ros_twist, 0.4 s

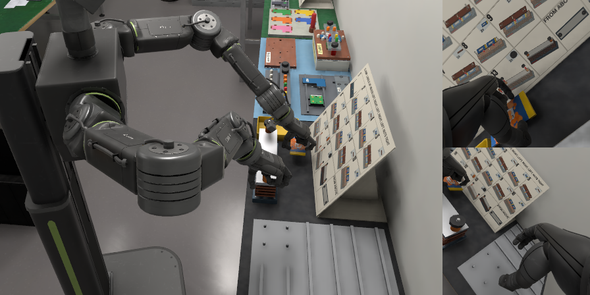R 441 -230 188, 0 0 -100, 100 -5 0, 55, tips 12 5 104, 20 73 106, 5 73 105, -9 34 55, -18 33 50. L 626 46 39, 0 0 -100, -95 31 0, 27, tips 13 -13 91, 14 -67 92, 5 -38 53, -8 -35 48, -18 -34 43. Base. Camera 205 -932 899, 14 76 -63, 98 -18 -1

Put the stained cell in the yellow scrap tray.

right_twist: {linear: {x: 0.000, y: 0.000, z: 0.000}, angular: {x: 0.00, y: 0.00, z: 0.00}}
right_gripper: {position: 0.056}
right_thumb: {thumb_x: 0.000, thumb_y: 0.000, thumb_z: 0.000}
right_index: {index_x: 0.000, index_y: 0.000, index_z: 0.000}
right_middle: {middle_x: 0.000, middle_y: 0.000, middle_z: 0.000}
right_ring: {ring_x: 0.000, ring_y: 0.000, ring_z: 0.000}
right_little: {little_x: 0.000, little_y: 0.000, little_z: 0.000}
left_twist: {linear: {x: 0.037, y: 0.118, z: 0.018}, angular: {x: 0.00, y: 0.00, z: 0.05}}
left_gripper: {position: 0.012}
left_thumb: {thumb_x: 0.000, thumb_y: 0.000, thumb_z: 0.000}
left_index: {index_x: 0.000, index_y: 0.000, index_z: 0.000}
left_middle: {middle_x: 0.000, middle_y: 0.000, middle_z: 0.000}
left_ring: {ring_x: 0.000, ring_y: 0.000, ring_z: 0.000}
left_little: {little_x: 0.000, little_y: 0.000, little_z: 0.000}
cmd_vel: {linear: {x: 0.000, y: 0.000}, angular: {z: 0.000}}
